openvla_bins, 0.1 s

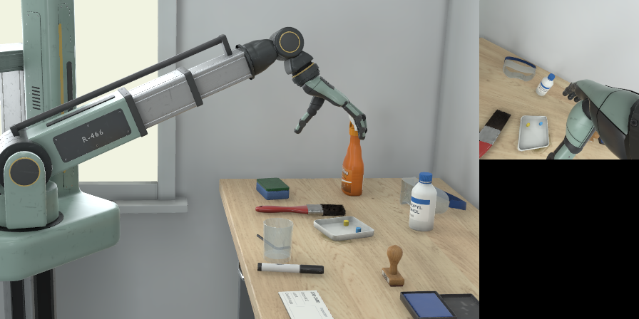R 207 -58 1835, -4 97 26, 99 7 -13, 96, tips 15 -26 115, 21 119 116, 4 119 117, -13 120 113. Camera 655, 3 -96 -27

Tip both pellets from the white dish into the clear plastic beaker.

133 143 129 129 114 124 255 128 128 128 128 128 128 128 128 128 128 128 128
